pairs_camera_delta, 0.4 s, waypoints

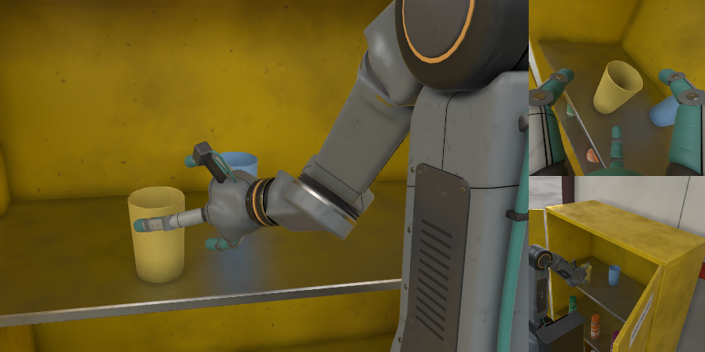R -114 49 755, -74 10 67, 64 -23 74, 130, tips 0 -74 147, 63 36 147, -63 36 147. Camera 459, 2 -93 -37

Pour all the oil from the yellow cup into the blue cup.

position x=+34 y=+22 z=+27 rotation rx=+8.7 ry=-13.4 rz=+8.3 grip=+2 thumb thumb_x=+0 thumb_y=-1 thumb_z=+0 index index_x=+1 index_y=+1 index_z=+0 middle middle_x=-1 middle_y=+1 middle_z=+0
